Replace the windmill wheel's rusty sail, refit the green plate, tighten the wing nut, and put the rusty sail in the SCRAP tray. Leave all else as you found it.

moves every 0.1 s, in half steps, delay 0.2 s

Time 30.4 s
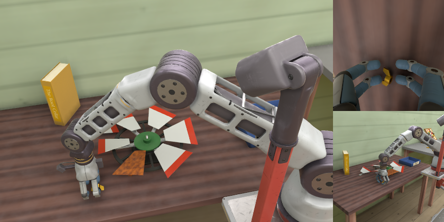C539 R429722419500600500480500598029t518477631i518522630m482522630r482477631e502601403

Rt500507500i500495500m500495500r500505500
hold
Ri500495500m500495500r500505500
Rt500502500i500495500m500495500r500505500
Ri500495500m500495500r500505500
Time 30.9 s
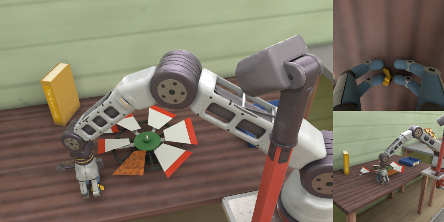C539 R429722419500600500480500598018t518484631i518518630m482517630r482482631e502601403

Rt500503500i500495500m500495500r500505500
Rt500503500i500495500m500495500r500505500
Rt500504500r500504500
Rt500504500m500500499r500500499
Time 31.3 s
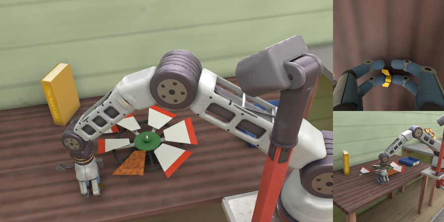C539 R429722419500600500480500598009t518487631i518512630m482512631r482487631e502601403

Rt500500499i500498499m500497498r500503498
Rt500501498i500496497m500493496r500506496
R493498500i500496497r500507497
R481492499t500502499i500495498m500492497r500507497
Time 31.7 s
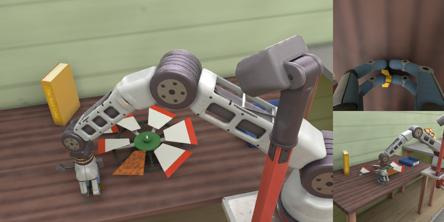C539 R429722419500600500480500598004t518489630i518509629m482512631r482488630e502601403

R467490499500498500500i500497499
R450494502
R444500507i500499500r500507497
R444500514500500497500m500493496
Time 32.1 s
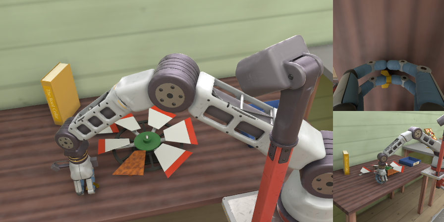C539 R422721419500600500479500598000t518490629i518505627m482511631r482489630e499606403

R451500517
R462502520t500500502i500505503m500499500r500502501
R471504517500502503500m500498500
R481508513t500500501
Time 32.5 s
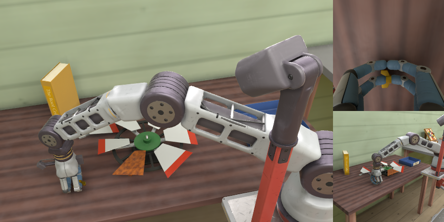C539 R411721423502600499479501598000t518490629i518505628m482511631r482489631e494619405

R488508506500500503500m500497499r500503499
Rm500496498r500504498
hold
Rm500496497r500504498
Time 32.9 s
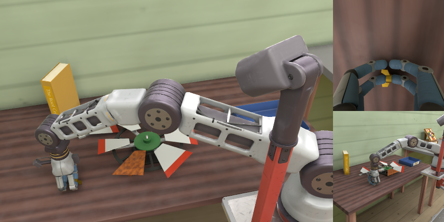C539 R408722425500600500479500598003t518490631i518509631m482512632r482489632e493622406

Rm500495497
Rt500496500i500504500m500499497r500500498
Rt500493500i500507500m500504498r500496498
Rt500490500i500510500m500509498r500491498
